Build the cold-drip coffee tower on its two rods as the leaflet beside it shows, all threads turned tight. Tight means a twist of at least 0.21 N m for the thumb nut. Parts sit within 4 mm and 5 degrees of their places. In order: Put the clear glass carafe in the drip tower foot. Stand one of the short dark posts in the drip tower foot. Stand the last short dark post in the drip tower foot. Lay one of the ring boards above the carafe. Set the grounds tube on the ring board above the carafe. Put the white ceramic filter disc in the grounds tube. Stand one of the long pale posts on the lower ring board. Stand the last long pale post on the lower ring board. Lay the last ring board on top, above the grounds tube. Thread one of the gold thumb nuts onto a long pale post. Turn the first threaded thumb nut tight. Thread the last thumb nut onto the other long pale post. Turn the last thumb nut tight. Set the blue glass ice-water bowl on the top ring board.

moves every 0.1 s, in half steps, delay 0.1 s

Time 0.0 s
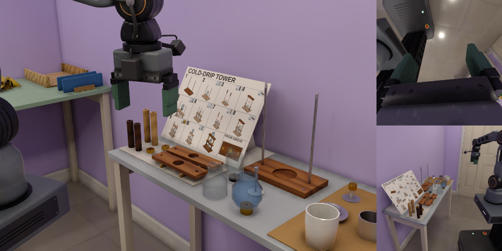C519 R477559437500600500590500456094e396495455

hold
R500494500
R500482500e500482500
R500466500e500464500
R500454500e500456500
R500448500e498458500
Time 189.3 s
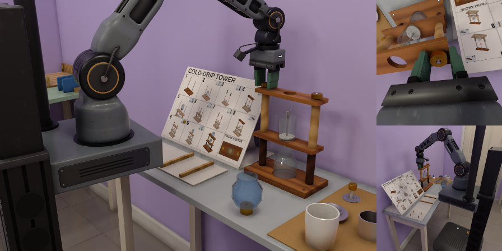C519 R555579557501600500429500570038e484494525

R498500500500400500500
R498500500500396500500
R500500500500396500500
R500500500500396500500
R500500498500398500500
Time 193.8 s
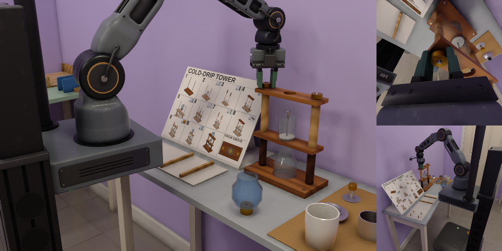C519 R555579557500600500596500471029e485494525

R498500500500606500500
R498500500500606500500
R498500500500606500500
R498500500500608500500
R498500500500608500500
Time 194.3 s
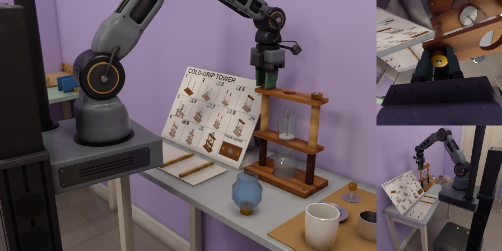C519 R555579557500600500525500403029e485494525

R498500500500608500500
R498500500500608500500
R498500500500606500500
R498500500500606500500
R498500500500606500500
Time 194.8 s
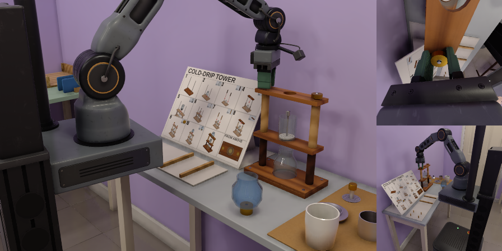C519 R555579557500600500438500422029e484494525

R498500502500606500500
R498500502500608500500
R498500502500608500500
R500500502500606500500
R500500502500580500500
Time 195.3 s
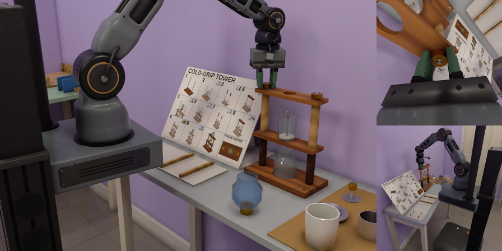C519 R555579557500600500401500512029e484494525

R500500502500540500500
hold
hold
R498500500500526500500
R498500500500546500500
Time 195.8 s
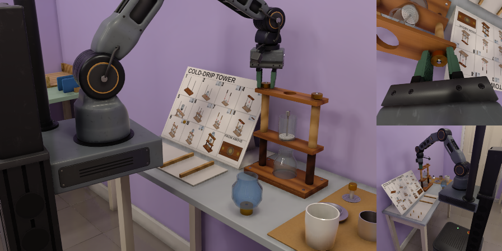C519 R555579557500600500406500535029e484494525

R498500500500534500500
hold
hold
R498500500500524500500
R498500500500544500500
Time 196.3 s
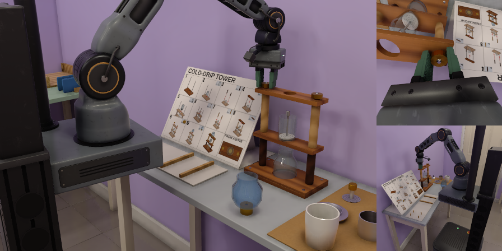C519 R555579557501600500416501554029e484494525

R498500498500532502500
hold
R498500500500504500500
hold
hold
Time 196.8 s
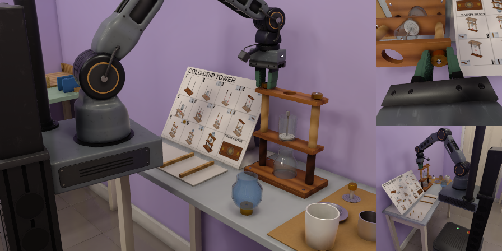C519 R555579557501600500424500565028e484494525

R498498500500524500500
R498498500500544500500
R498500500500534500500
R498500500500514500500
hold
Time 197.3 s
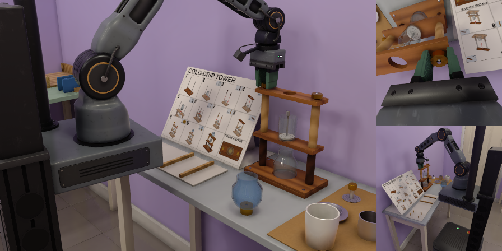C519 R555579557501600500439500579029e484494525

hold
R498500500500502502512
hold
hold
R498500500500502500500
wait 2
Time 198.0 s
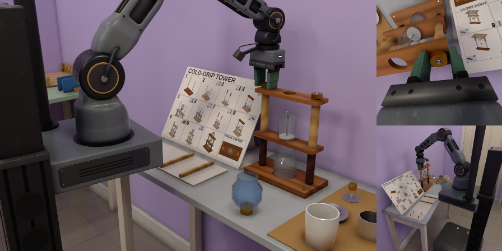C519 R555579557500600500440500580041e484494525

R502488500
R500468500
R494462489500494500535
R484472468500482500500
R477492449500472500500
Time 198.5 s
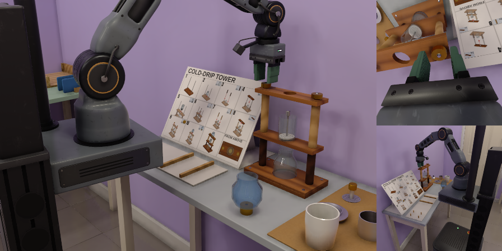C519 R554573555501600500437500578041e481491523

R473512440500468500500
R471524436500466500500
R471524438500466500500
R471524438500466500500
R473528436500466500500
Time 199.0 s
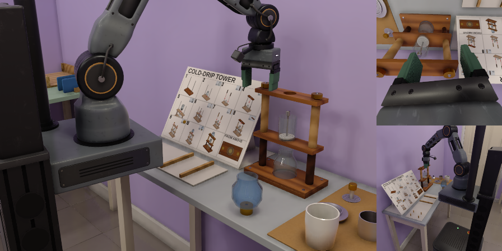C519 R546577538501600501416500554076e475486515

R473530438498464500500
R476530441498464500500
R478532443500466500500
R480534445500466500500
R483538448498464500500
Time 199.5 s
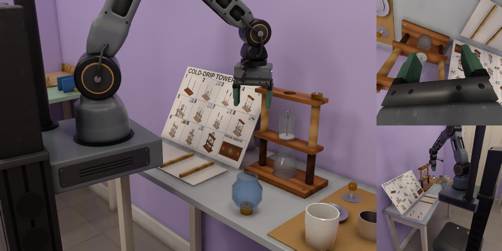C519 R539586522501600501403500523076e473485510

R485540450498464500500
R489542451500466500500
R489544451500466500500
R492546455500466500500
R492550457498464500500
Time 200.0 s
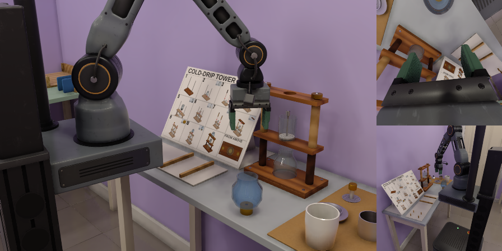C519 R536597508500600501401501490076e478487506

R495550458498464500500
R495548458500466500500
R495546460500468500500
R496542464500470500500
R497534472500476500500
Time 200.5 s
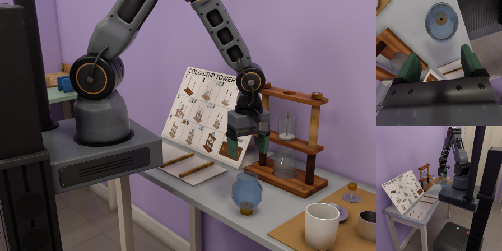C519 R534611496500600500409500458076e486493500

R499524480500484500500
R500512488498490498500
hold
R498500500500500500500
hold
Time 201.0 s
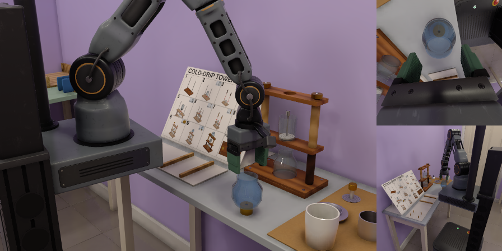C519 R534616492500600500415500448076e489494499

hold
R500512502
R502526502
R502536500
R500538500
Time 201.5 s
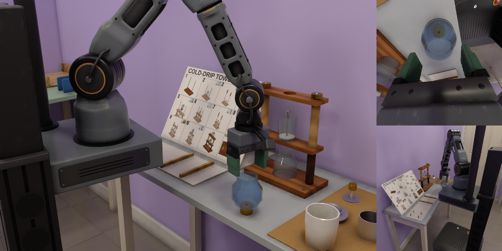C519 R534619493500600500415500448076e492498498

R498530500
R500520500
R500510500
hold
hold
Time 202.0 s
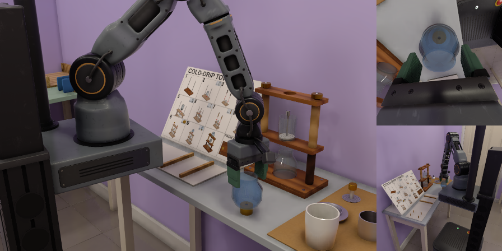C519 R534626493500600500415500448076e495501498

R500500500500500500460
R500500500500500500460
R500500500500500500460
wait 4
R500500500500500500460
R500500500500500500460
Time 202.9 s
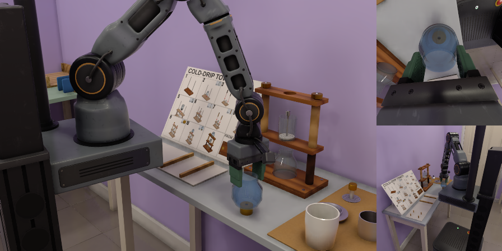C519 R534626493500600500415500448055e495501498

R500500500500500500490
R500500500500500500490
R500500500500500500490
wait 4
R500478500
R502452502500498500500
R508426513500490500500
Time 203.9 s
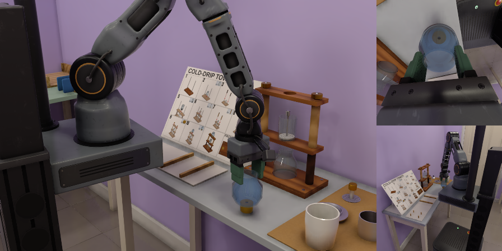C519 R534620493500600500415500448055e492497498

R516412524500482500500
R526408534500474500500
R532408543500466500500
R534408545500464500500
R534410545500466500500
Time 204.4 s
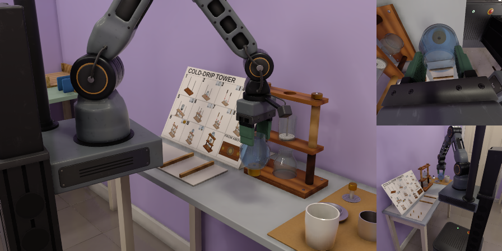C519 R541595502500600500432500427055e479488504

R534408545500464500500
R534408545500464500500
R534410545502464500500
R534410545502464500500
R535410547500466500500
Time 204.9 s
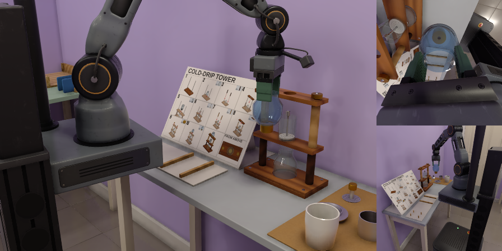C519 R550570515500600500461500408055e474485508

R534414545500466500500
R535422547500464500500
R535436547500464500500
R535452547500464500500
R535468547502464500500
